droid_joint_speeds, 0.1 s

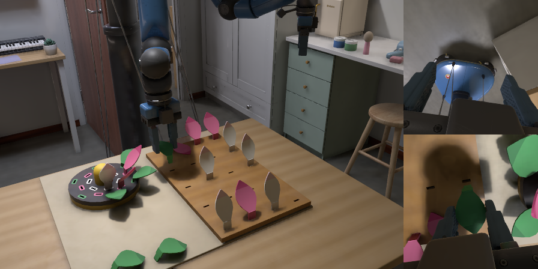R joints 73 4 102 2 -102 -22, 200 -587 80, 5 -5 -100, -77 -64 -1, 41. L joints -22 32 82 0 -113 21, 572 22 190, 0 0 -100, 0 -100 0, 94. Torso joints 747. Base. Camera 488 -1477 581, -18 87 -45, 98 19 -3

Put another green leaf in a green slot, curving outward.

[0.61, -0.09, 0.37, 0.05, -0.36, -0.60, 0.61, -0.01, 0.00, 0.01, 0.00, -0.01, 0.00, 0.00, 0.000, 0.000, 0.000, 0.00]
